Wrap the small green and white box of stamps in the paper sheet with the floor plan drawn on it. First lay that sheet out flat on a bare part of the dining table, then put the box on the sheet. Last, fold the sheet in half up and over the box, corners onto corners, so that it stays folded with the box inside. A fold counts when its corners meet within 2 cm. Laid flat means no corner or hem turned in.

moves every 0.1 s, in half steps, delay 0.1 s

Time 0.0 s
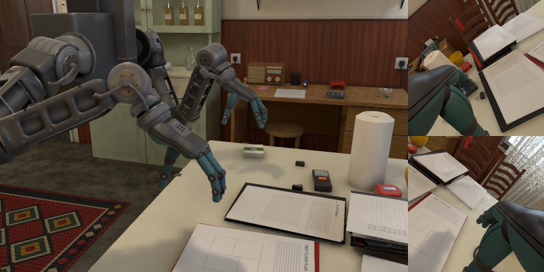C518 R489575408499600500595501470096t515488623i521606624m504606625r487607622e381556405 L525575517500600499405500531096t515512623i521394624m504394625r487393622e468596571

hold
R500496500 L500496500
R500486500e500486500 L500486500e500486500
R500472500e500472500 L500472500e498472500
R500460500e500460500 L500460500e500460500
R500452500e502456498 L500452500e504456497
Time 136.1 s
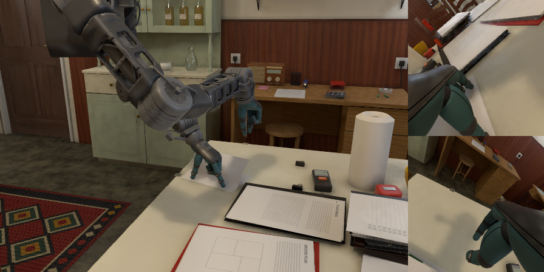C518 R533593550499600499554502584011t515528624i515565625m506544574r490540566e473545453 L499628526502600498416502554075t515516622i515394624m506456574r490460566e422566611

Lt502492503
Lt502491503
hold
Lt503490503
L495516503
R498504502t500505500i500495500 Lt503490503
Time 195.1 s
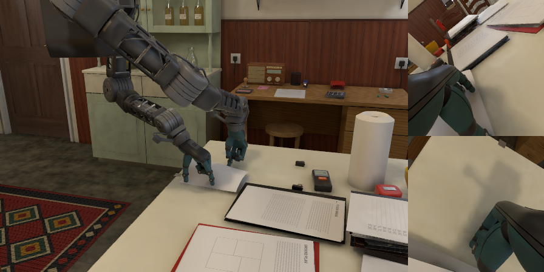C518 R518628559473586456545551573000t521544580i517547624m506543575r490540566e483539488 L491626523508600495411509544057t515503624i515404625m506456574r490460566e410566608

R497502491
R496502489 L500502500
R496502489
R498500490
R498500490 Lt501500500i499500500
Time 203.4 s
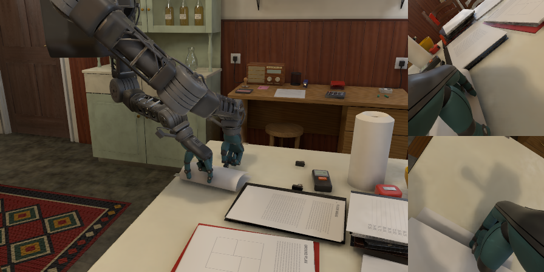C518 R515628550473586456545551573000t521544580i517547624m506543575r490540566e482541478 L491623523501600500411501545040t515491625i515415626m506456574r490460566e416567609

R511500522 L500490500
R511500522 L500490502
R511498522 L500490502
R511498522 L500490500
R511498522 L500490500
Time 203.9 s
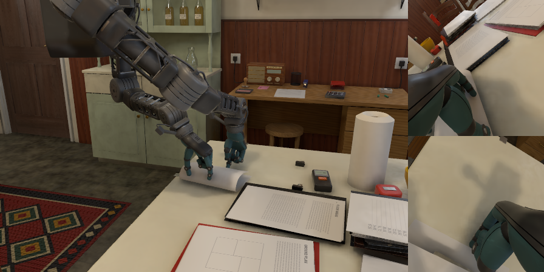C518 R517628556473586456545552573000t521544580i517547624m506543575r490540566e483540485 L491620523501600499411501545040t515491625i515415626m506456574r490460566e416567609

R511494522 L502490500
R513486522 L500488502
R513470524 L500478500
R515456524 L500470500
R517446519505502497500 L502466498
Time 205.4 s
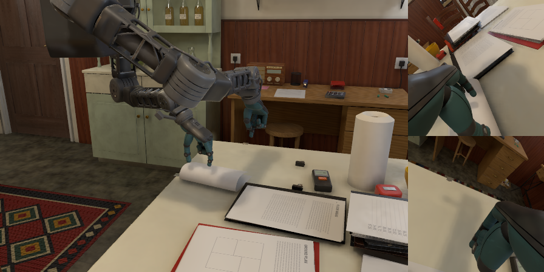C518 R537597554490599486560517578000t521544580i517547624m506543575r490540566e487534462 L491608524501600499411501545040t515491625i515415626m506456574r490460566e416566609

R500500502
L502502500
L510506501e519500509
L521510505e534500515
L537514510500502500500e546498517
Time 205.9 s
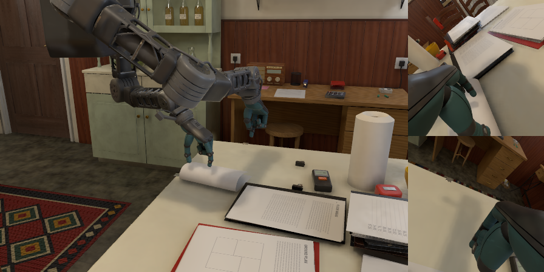C518 R537597554490599486560517578000t521544580i517547624m506543575r490540566e487534462 L492610524501600499411501545040t515491625i515415626m506456574r490460566e419567611

L543520510e545498513
L539522512500502500500e531498507
L527522510
L515518508
L507516509
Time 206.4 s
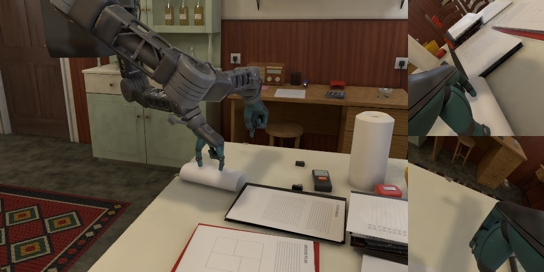C518 R537597555490599486560517578000t521544580i517547624m506543575r490540566e487534462 L501615526501600500412501547040t515491625i515415626m506456574r490460566e426566613

L505514509
L504514511e492500497
L506510511e490500499
L504506513e495500503
L506504515
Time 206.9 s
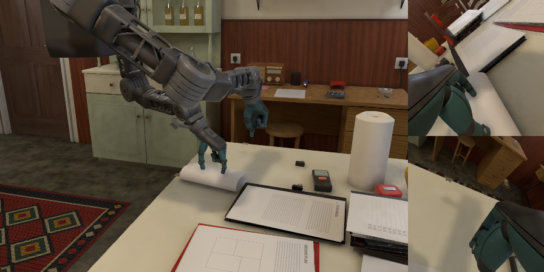C518 R537597554490599486560517578000t521544580i517547624m506543575r490540566e487534462 L503618529501600499412501547040t515491625i515415626m506456574r490460566e425566614

L508504515
L508504513
L508502513
L508502513
L508502513
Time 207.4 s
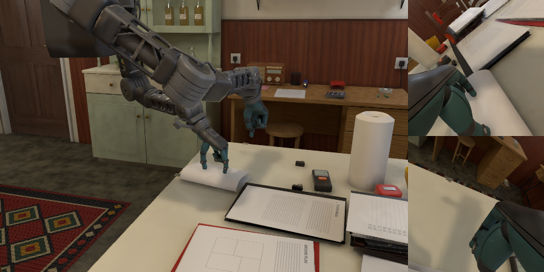C518 R537597555490599486560517578000t521544580i517547624m506543575r490540566e487534462 L505619533501600499412501547040t515491625i515415626m506456574r490460566e426566616

L506500513
L504496511
L501494506
L500492500
L500490498
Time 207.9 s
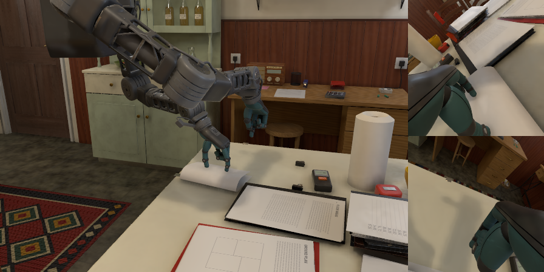C518 R537597555490599486560517578000t521544580i517547624m506543575r490540566e487534462 L506618535501600500412501547040t515491625i515415626m506456574r490460566e426565618

L500488498
L500490500
L500490500
L498484500
L498476498
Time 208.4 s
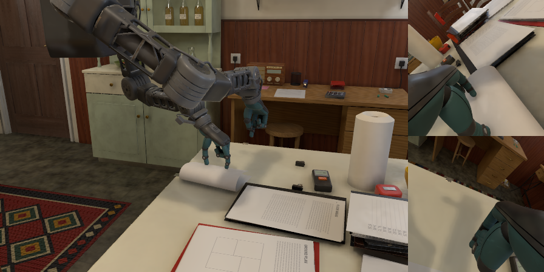C518 R537597555490599486560517578000t521544580i517547624m506543575r490540566e487534462 L506615535501600499412501547040t515491625i515415626m506456574r490460566e426565618

L499470496
L497468493
L497472493
L499480496
L500490498
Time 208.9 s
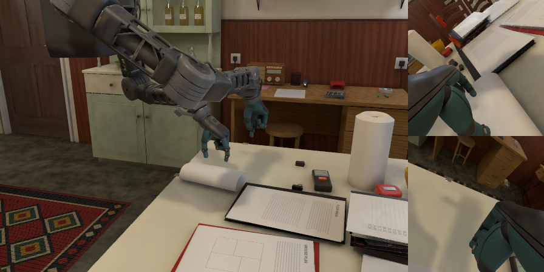C518 R537597555490599486560517578000t521544580i517547624m506543575r490540566e487534462 L505608534501600499412501547040t515491625i515415626m506456574r490460566e427565617

hold
hold
hold
L494502487
L486504472
L477506454
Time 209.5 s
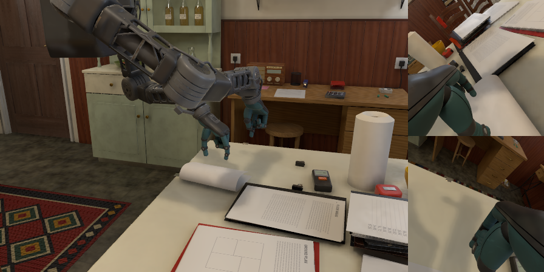C518 R537597555490599486560517578000t521544580i517547624m506543575r490540566e487534462 L505607532501600500412501547040t515491625i515415626m506456574r490460566e426566615

L472510445
L470516445
L475520452
L483530465500502500500
L491538480
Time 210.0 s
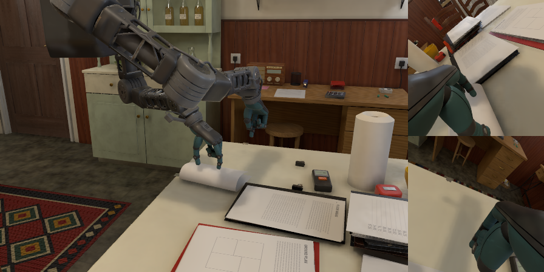C518 R537597555490598486560517578000t521544580i517547624m506543575r490540566e487534462 L498611519501600499412501547040t515491625i515415626m506456574r490460566e424567606

L495534495
L500524502
L503516507
L505512509
L504510511
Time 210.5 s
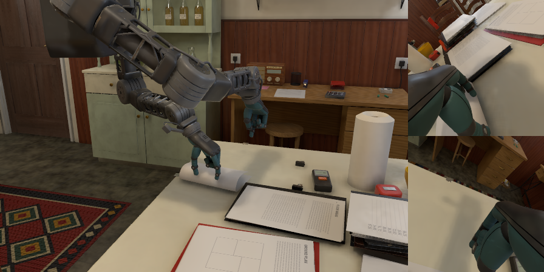C518 R537597555490599486560517578000t521544580i517547624m506543575r490540566e487534462 L497618518501600500412501547040t515491625i515415626m506456574r490460566e424567606

L506508511
L506506511
L506504511
L506504511
L506502511
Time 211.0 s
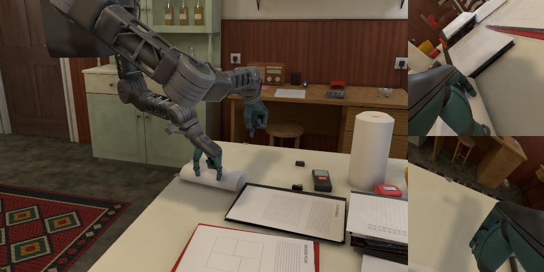C518 R537597555490599486560517578000t521544580i517547624m506543575r490540566e487534462 L499620521501600500412501547040t515491625i515415626m506456574r490460566e424567608

L505502509
L503500507
hold
hold
hold
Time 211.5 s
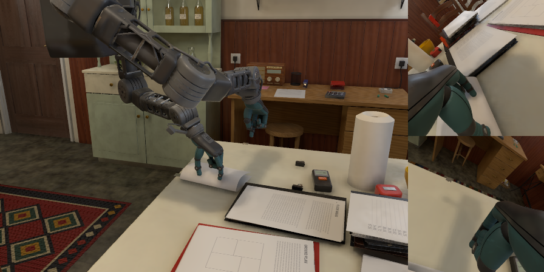C518 R537597555490599486560517578000t521544580i517547624m506543575r490540566e487534462 L500620523501600500412501547040t515491625i515415626m506456574r490460566e424567609

L501500504
L503500509e507498509
L504500511
L506500511
L507500509
L505500509
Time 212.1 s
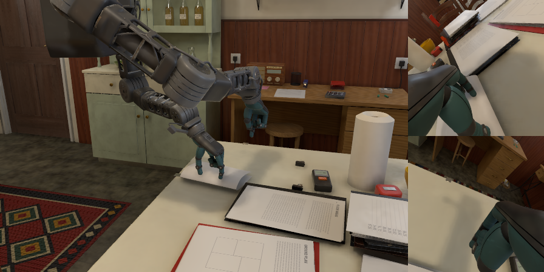C518 R537597555490599486560517578000t521544580i517547624m506543575r490540566e487534462 L501620525501600500412501547040t515491625i515415626m506456574r490460566e425566611

L505500509
L503502507
hold
hold
hold
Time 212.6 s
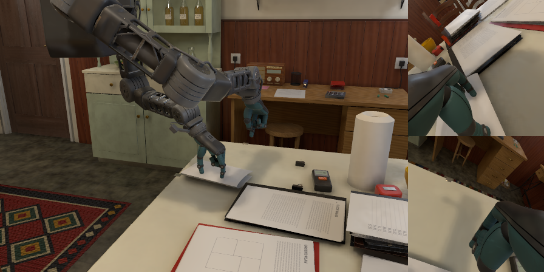C518 R537597555490599486560517578000t521544580i517547624m506543575r490540566e487534462 L502621526501600500412501547040t515491625i515415626m506456574r490460566e425566612

hold
L500496500
L500494500
L500494500
L500494500
L500492500
